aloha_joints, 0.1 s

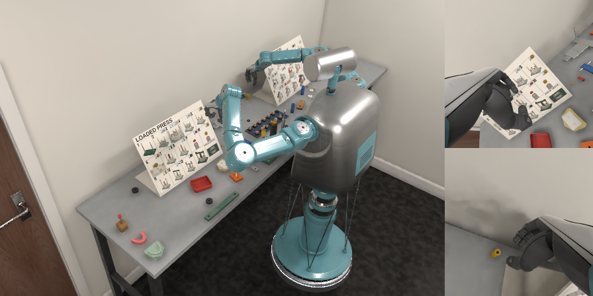R joints 103 31 -103 70 63 -65 68, 682 -246 129, 0 0 -100, 94 -34 0, 32, tips 15 23 124, 24 70 125, 6 70 125. L joints 116 80 -76 123 85 -88 42, 436 350 297, 0 1 -100, -100 1 0, 20, tips 17 -23 106, 17 -71 107, 7 -44 74. Torso joints 289. Base. Camera -567 1447 1388, 50 -58 -64, -75 -66 0
[2.024, 1.396, -1.328, 2.147, 1.475, -1.529, 0.738, 0.20, 0.017, -0.023, 0.106, 0.017, -0.071, 0.107, 0.007, -0.044, 0.074, 1.806, 0.541, -1.791, 1.220, 1.105, -1.133, 1.185, 0.34, 0.015, 0.023, 0.124, 0.024, 0.070, 0.125, 0.006, 0.070, 0.125, 0.289, 0.000, 0.000, 0.000]

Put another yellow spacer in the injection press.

[2.024, 1.396, -1.328, 2.148, 1.475, -1.529, 0.738, 0.20, 0.016, -0.023, 0.106, 0.017, -0.071, 0.108, 0.007, -0.044, 0.073, 1.732, 0.497, -1.793, 1.135, 1.069, -1.069, 1.186, 0.33, 0.015, 0.023, 0.124, 0.024, 0.070, 0.125, 0.006, 0.070, 0.125, 0.289, 0.000, 0.000, 0.000]
